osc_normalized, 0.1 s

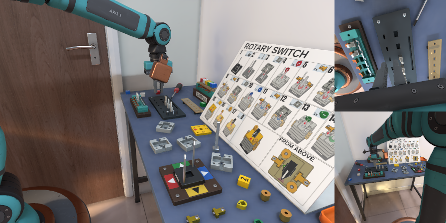R 606 294 860, 0 0 -100, 99 12 0, 15. Camera 487 -517 1119, 17 90 -40, 98 -19 0

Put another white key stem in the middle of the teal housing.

[0.032, -0.008, -0.007, 0.000, 0.000, 0.000, 0.74]
